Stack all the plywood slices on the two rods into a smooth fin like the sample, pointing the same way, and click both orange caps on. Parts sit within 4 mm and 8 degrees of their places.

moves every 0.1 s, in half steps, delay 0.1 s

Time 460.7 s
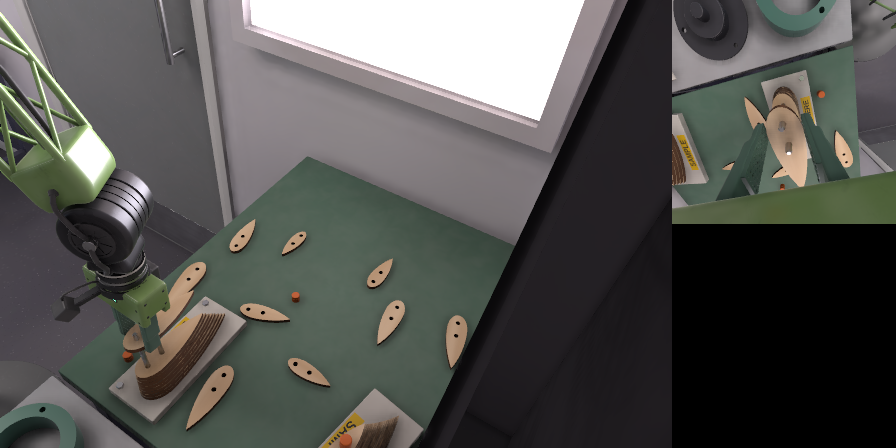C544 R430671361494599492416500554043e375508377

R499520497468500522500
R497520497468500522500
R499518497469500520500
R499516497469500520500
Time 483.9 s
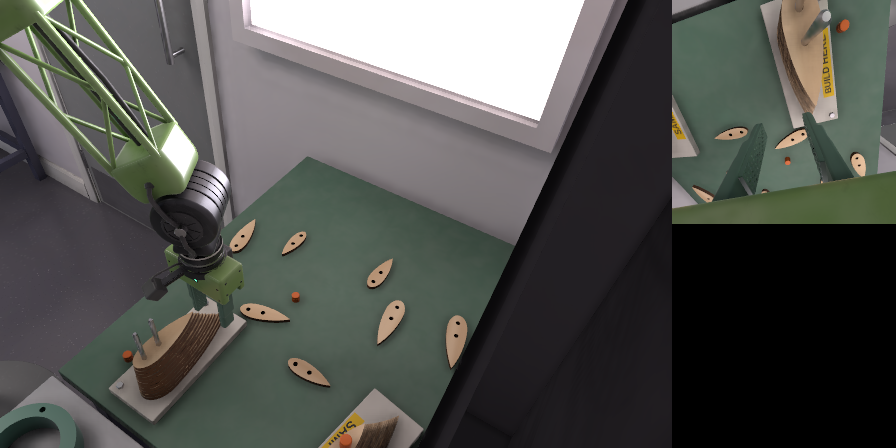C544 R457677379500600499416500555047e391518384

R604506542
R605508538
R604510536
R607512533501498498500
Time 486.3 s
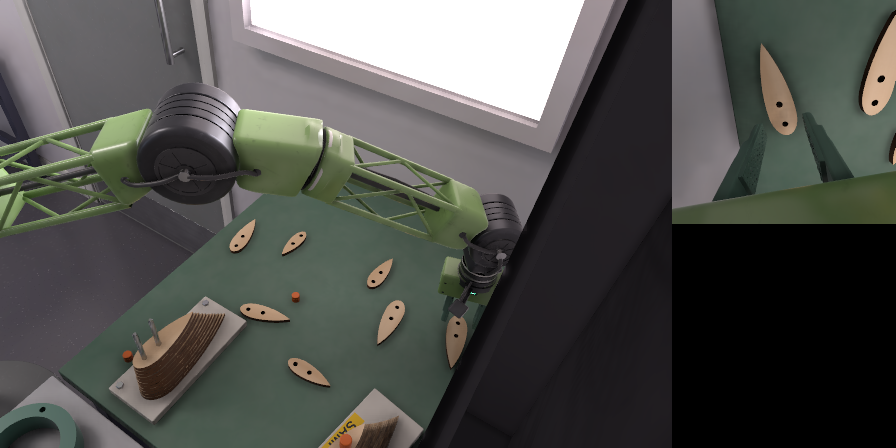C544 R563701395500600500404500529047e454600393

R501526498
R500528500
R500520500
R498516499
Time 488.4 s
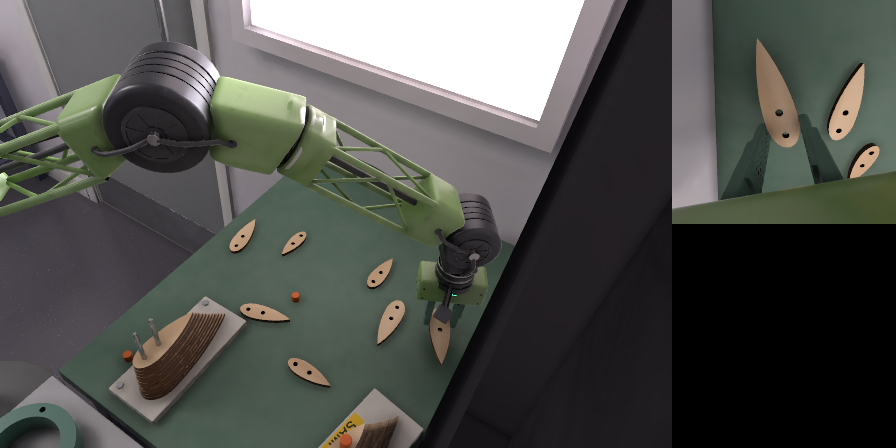C544 R550697392501600500400501506037e448586392

R403460478499444502500
R403462478499442502500
R404462476499440502500
R404464476499438502500
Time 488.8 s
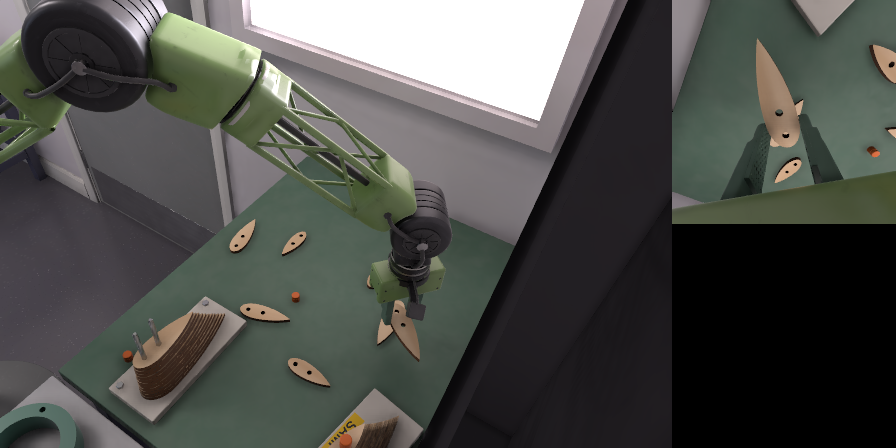C544 R530689387501600500406501465037e435563389

R406466477499436502500
R408468478499436502500
R410468476499436502500
R412470477499436502500
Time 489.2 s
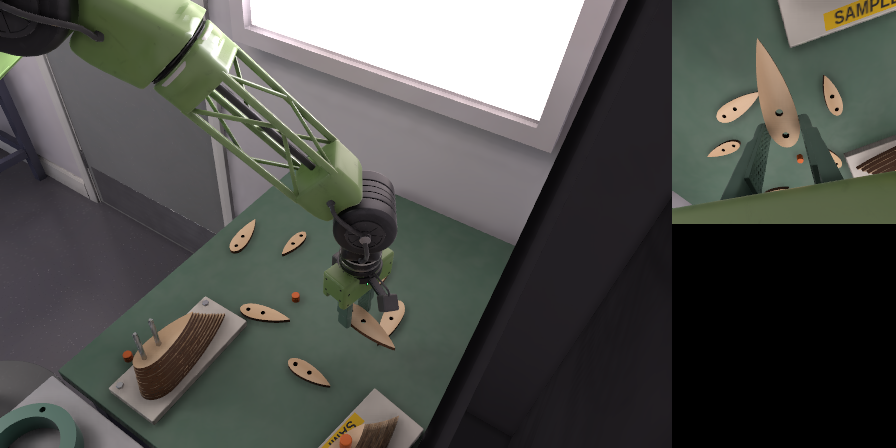C544 R509682382501600500433500426037e422546387

R412472477499438502500
R412472477499438502500
R414472478501436503500
R412472477501436503500
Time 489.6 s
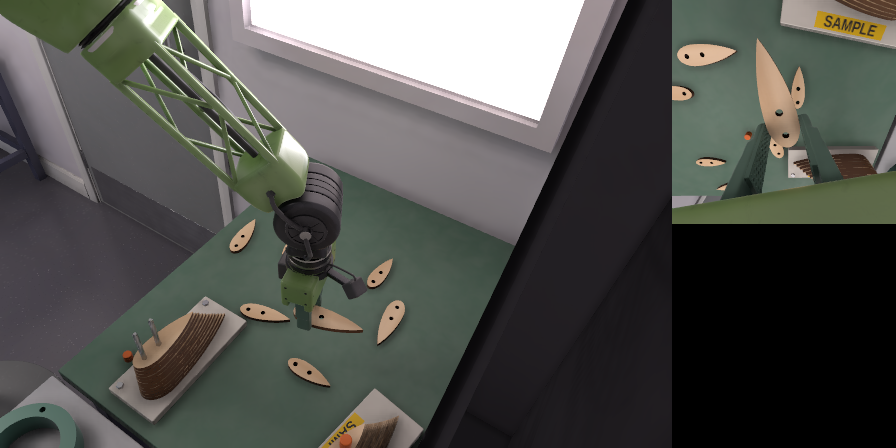C544 R491676378501600500474500403037e409533384

R411472475499438502500
R410472476500438500500
R409474476500438500500
R405474474499438502500
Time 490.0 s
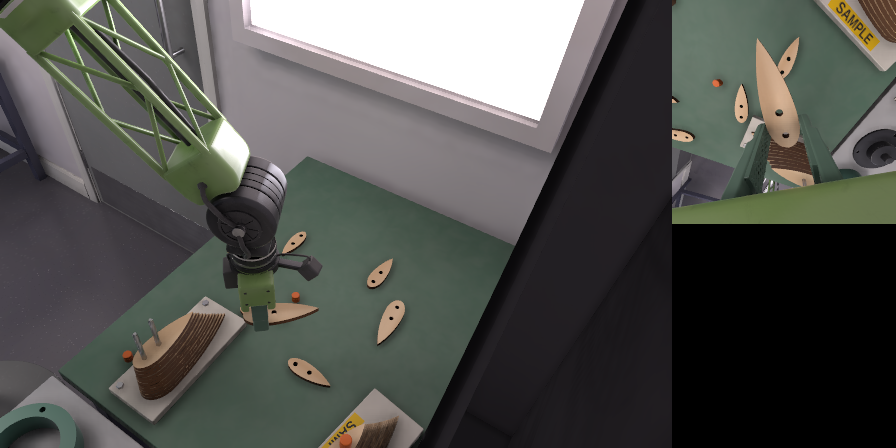C544 R471670373501600500521500402037e396522381

R402474476499438502500
R402474476499440502500
R403476474499446502500
R409480476499452502500
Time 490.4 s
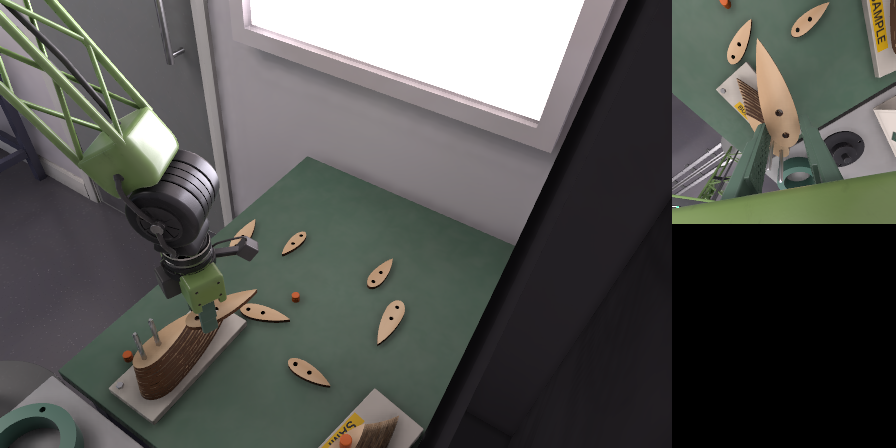C544 R450664367501600500562499421037e381512378

R418486479500460500500
R430494482500468500500
R447502488499476502500
R464510493499484502500
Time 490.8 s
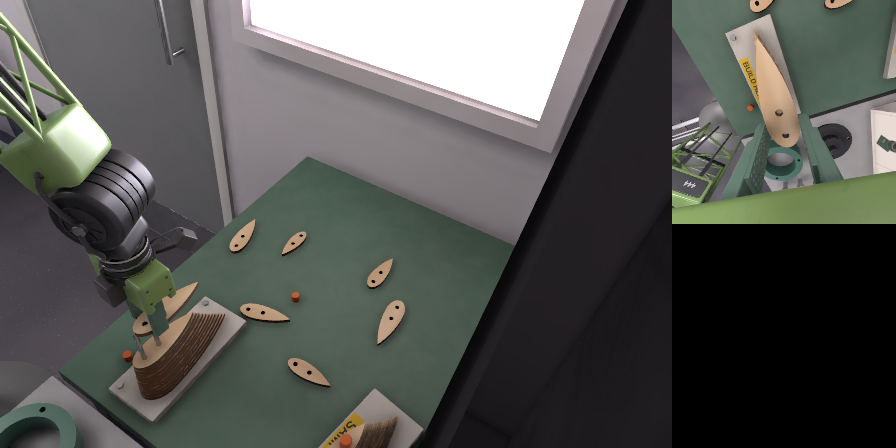C544 R434662363501600500581499441037e368505376

R481508495
hold
hold
hold
R502504501500498500500
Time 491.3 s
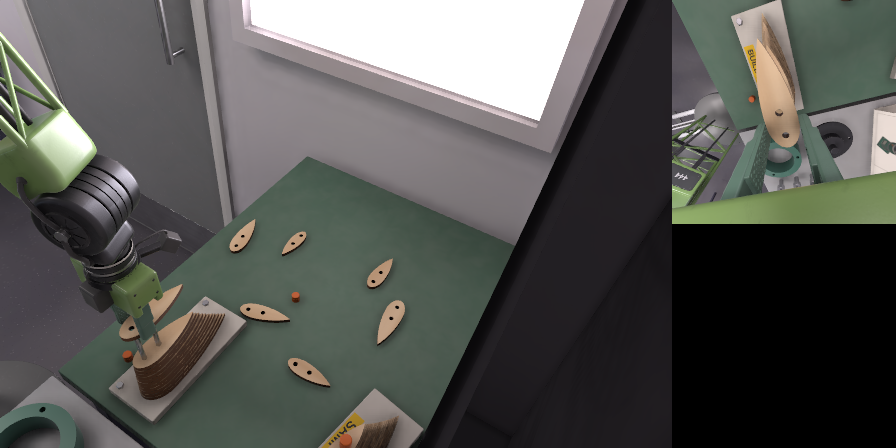C544 R430663362500600500584500445037e367504376

R502508501500496500500
R502512501
R500514500
R500516500
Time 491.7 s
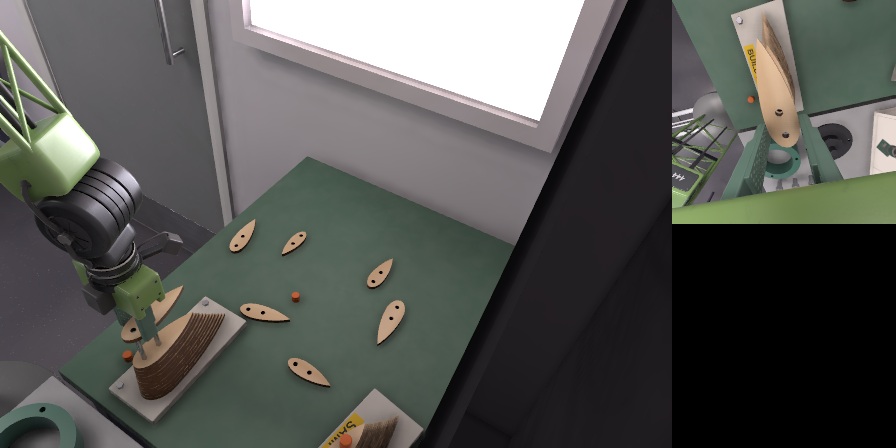C544 R430665362500600500585500447037e368505375

R500520500
R500530500
R500542500
R500550500
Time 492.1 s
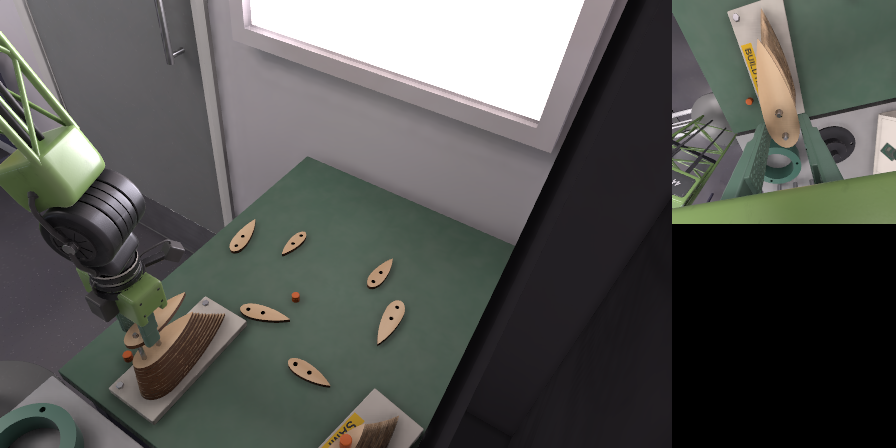C544 R431670362500600500585499447037e372507375

R500550500
R500540500
R500524500
R500512500
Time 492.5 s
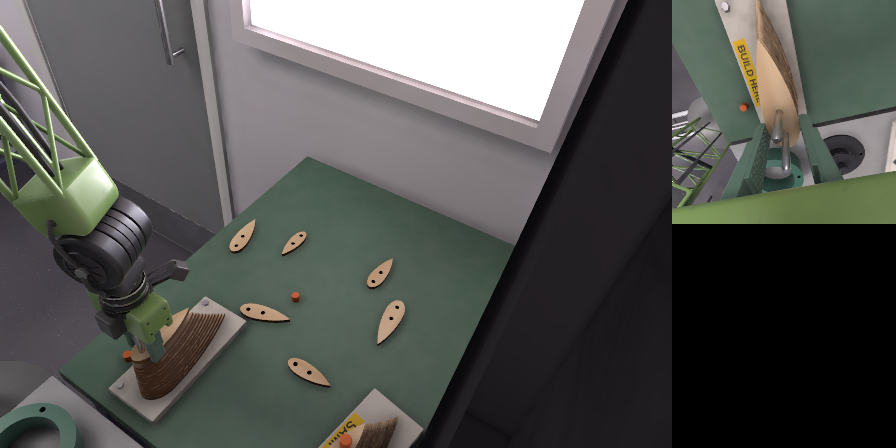C544 R431680362500600500585500447037e381512373

R500508500
hold
hold
hold
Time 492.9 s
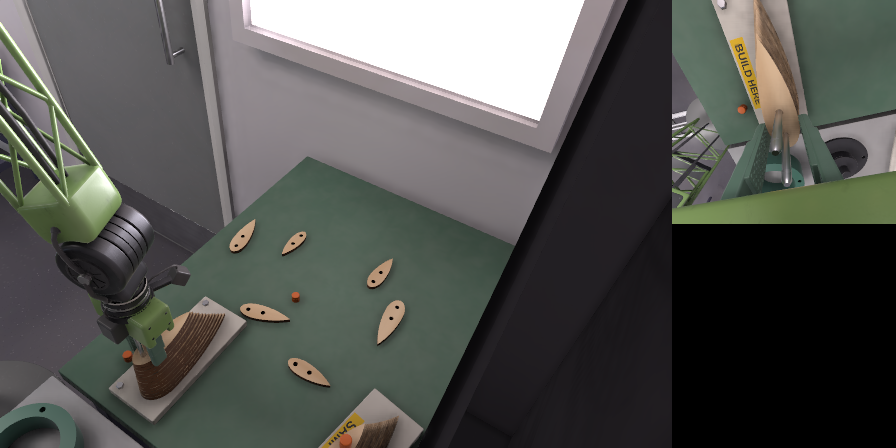C544 R431682362500600500585500447037e383513372

R500500500500500500508
hold
hold
hold
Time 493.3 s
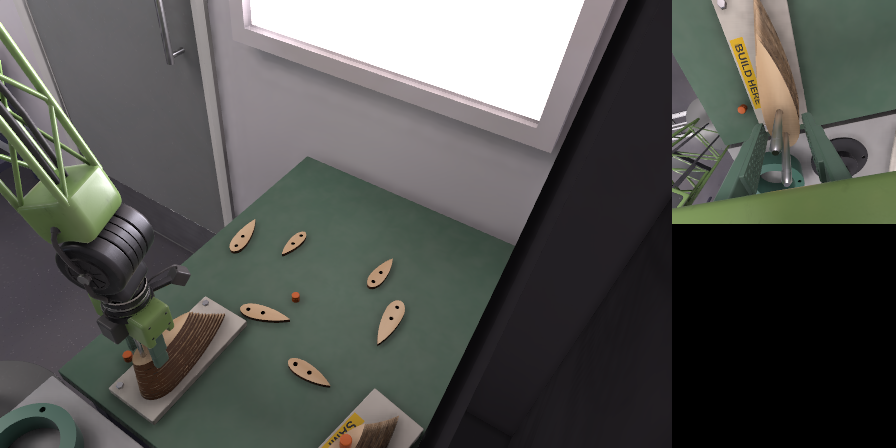C544 R430682362500600500585500447045e383513372

R503488503
R505464508
R522454528
R546464554500498500500
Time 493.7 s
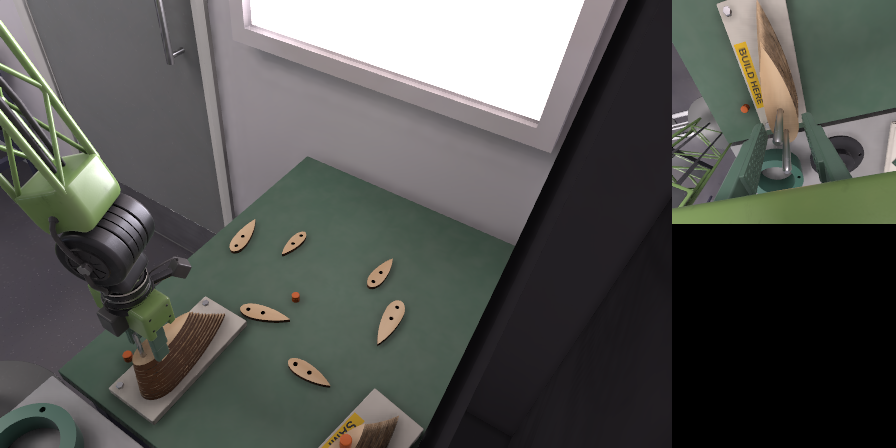C544 R431677364500600500585499447045e380512374

R569484571
R578498575
R584508573500498500500
R589516568
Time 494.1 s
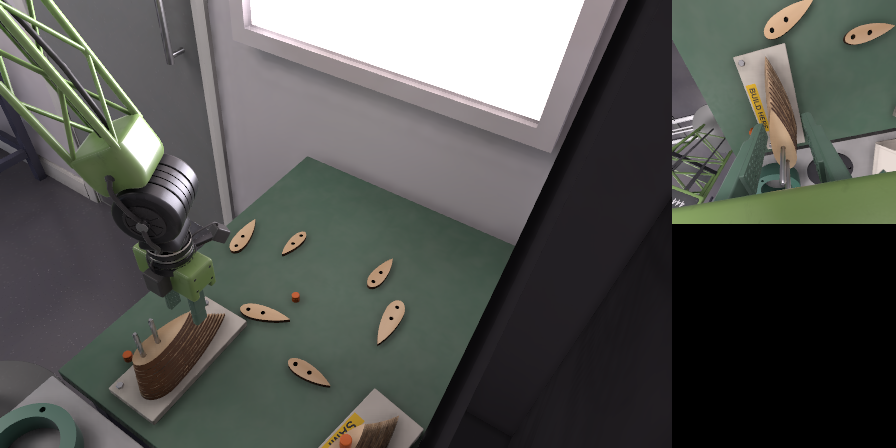C544 R446674378500600499585500448045e383512383

R592520563501498498500
R594524557503496499500
R596526552
R598528546500498500500
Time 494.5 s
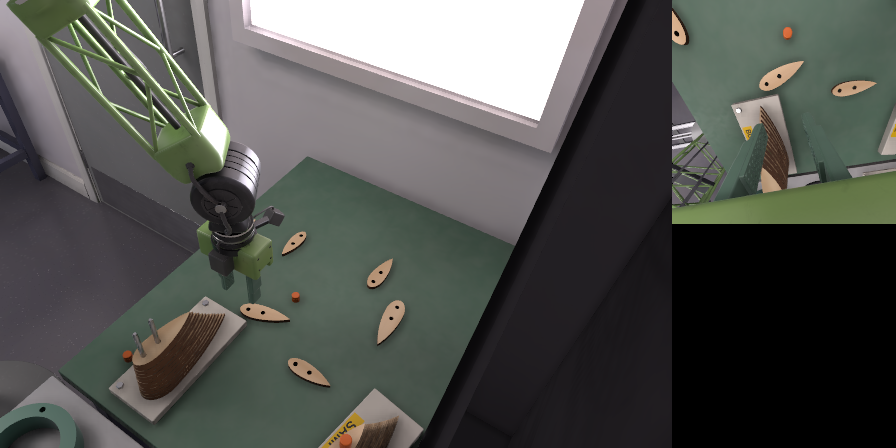C544 R466678392500600500587500450045e395521391

R601530543
R601532539501498498500
R602532530501496498500
R604534525
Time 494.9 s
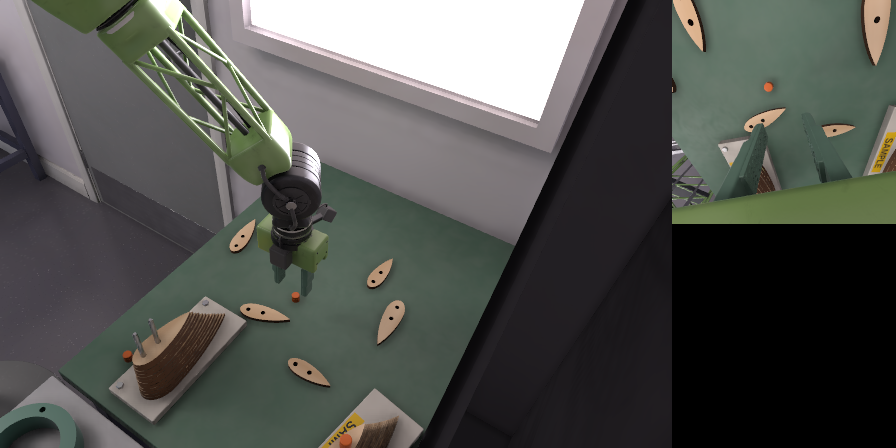C544 R487684400499600500587500451045e410533397

R605536521501498498500
R606536515501498498500
R606536508
R604536503501498498500
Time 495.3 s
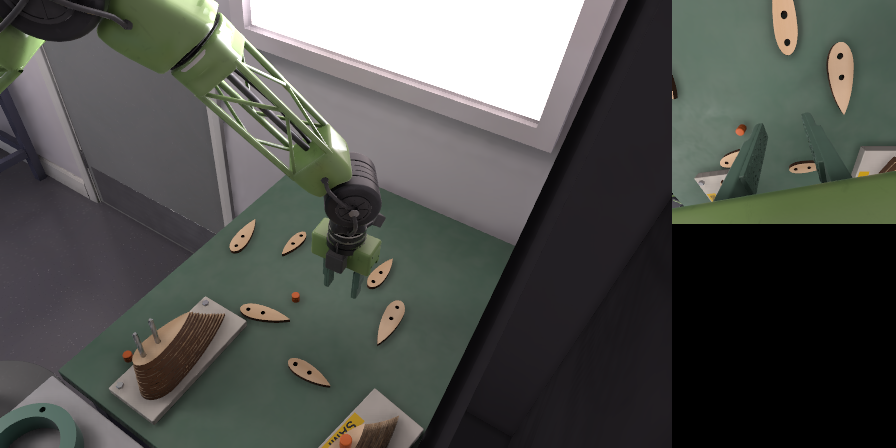C544 R510692405499600500588500453045e424548399

R592534499
R579530494
R563526492
R549520491
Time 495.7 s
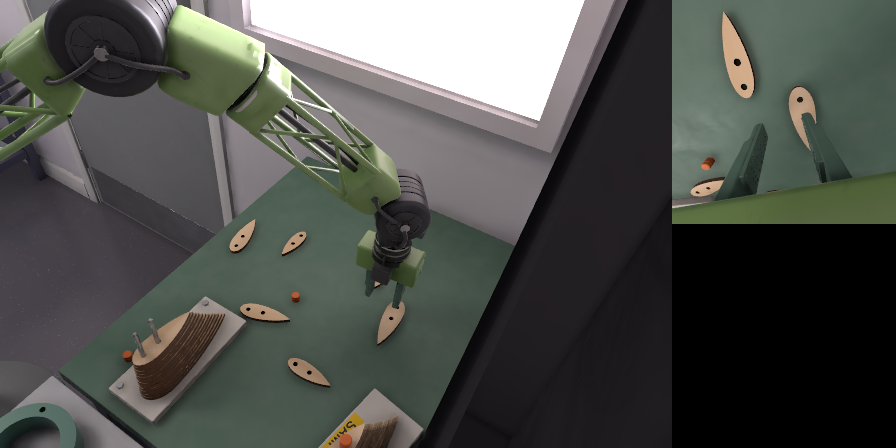C544 R529698404500600500589500454045e436564400

R530514494
R512508496
R503502499
R500498500500498500500
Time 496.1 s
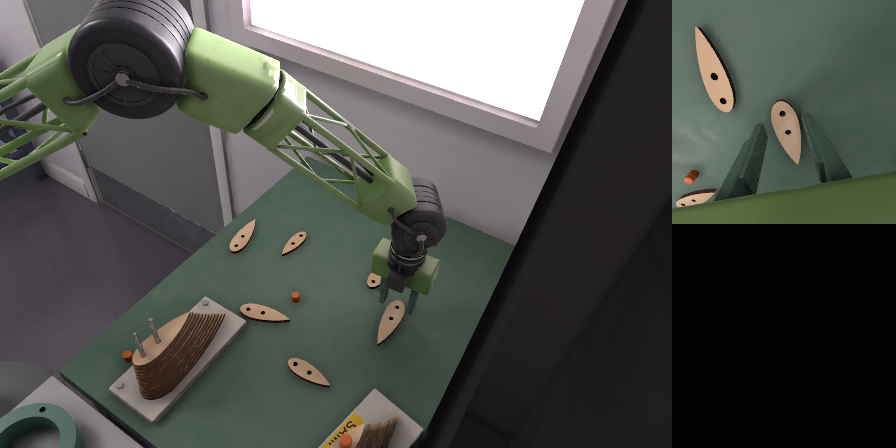C544 R534701403500600500589500454045e440571399

hold
hold
R500512500
R500526500
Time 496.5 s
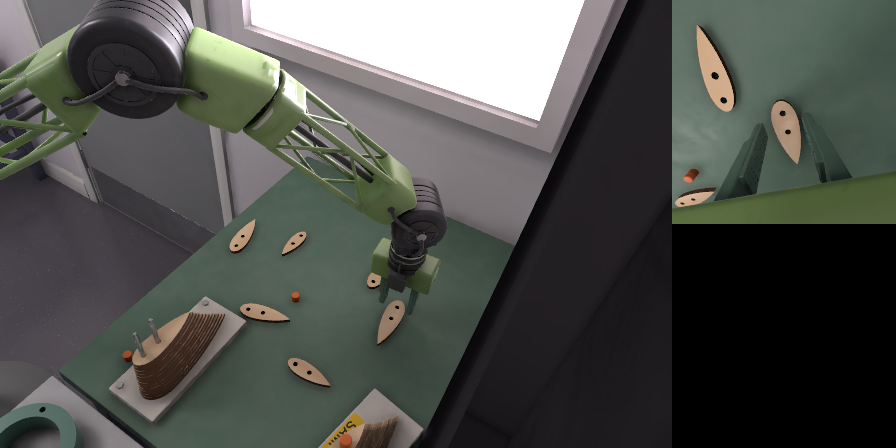C544 R534701403500600500589500454045e440571399

R500530500
R500522500
R500516500
R500512500
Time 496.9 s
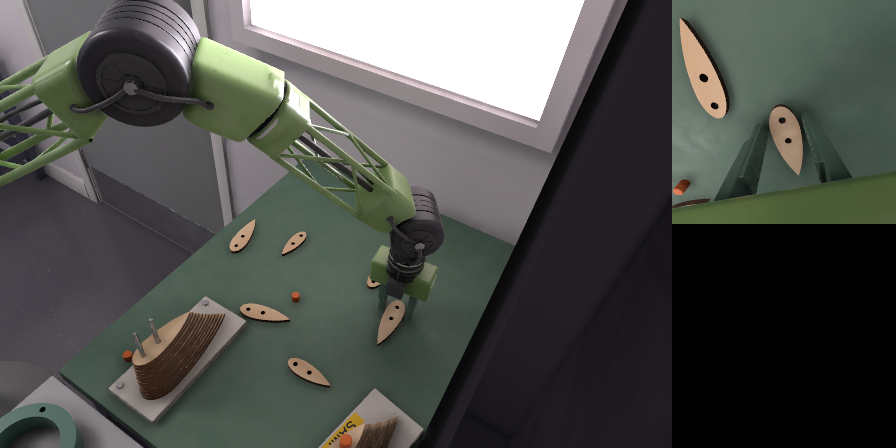C544 R534706403500600500589500454045e442574399

hold
hold
R500502500500500500489
hold
hold
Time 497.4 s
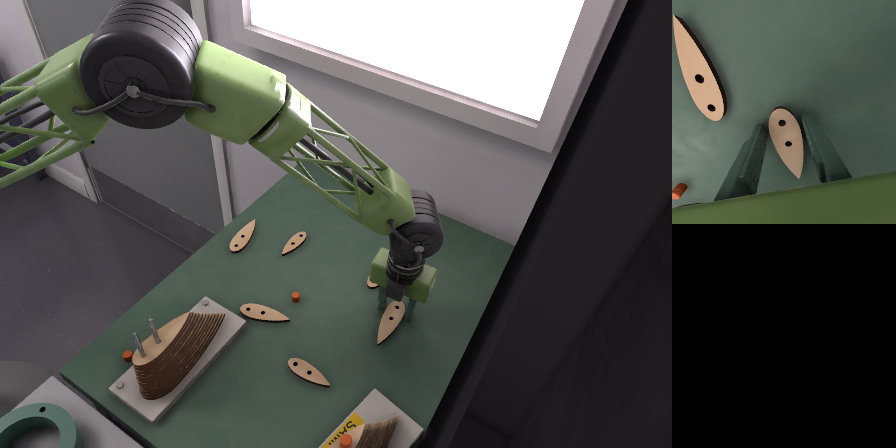C544 R534707403500600500589500454045e442575399

hold
R498496499500500500497
R485482494500510500500
R468464488500522500500
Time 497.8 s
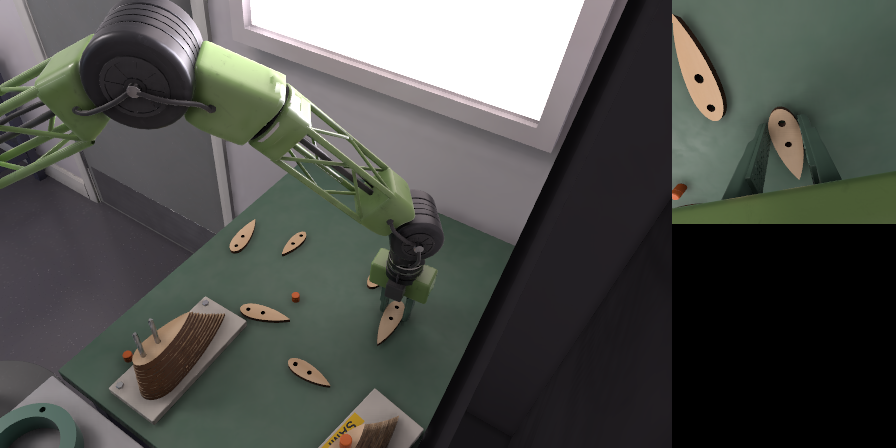C544 R534708403500600500589500454035e442575399

R447450477500538500500
R430448471500554500500
R423450466500562500500
R426454470500566500500
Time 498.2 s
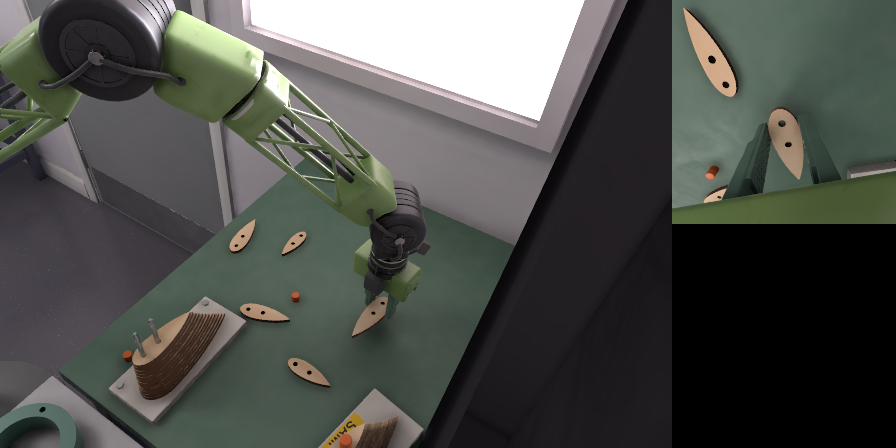C544 R524698399500600500573500432035e434562396

R430458469499566502500
R432458470499566502500
R434462471500566500500
R435464473500566500500
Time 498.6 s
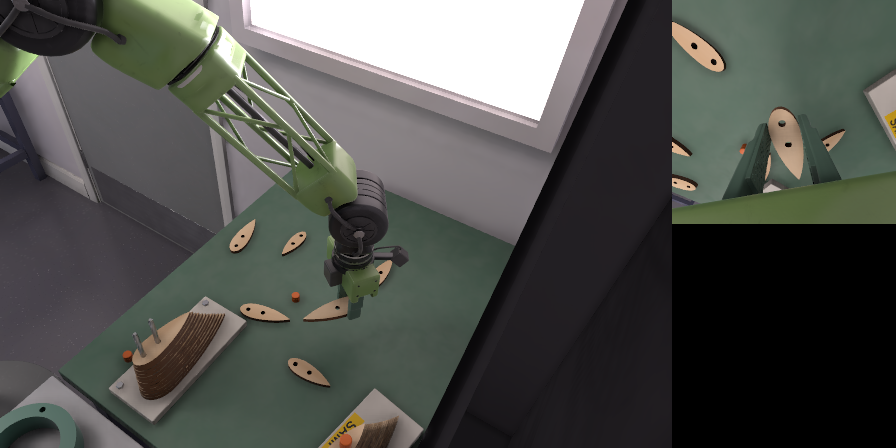C544 R508689392501600500533500405035e423547392

R438466472501564503500
R438466472501564503500
R438466472499566502500
R436468476500566500500
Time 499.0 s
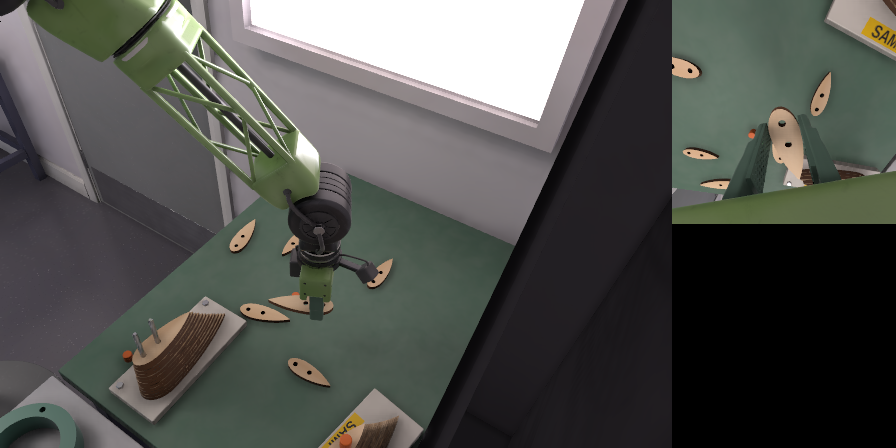C544 R495682386500600500484500401035e413536388

R437470474500566500500
R435468473499566502500
R437470474499566502500
R435472473500566500500
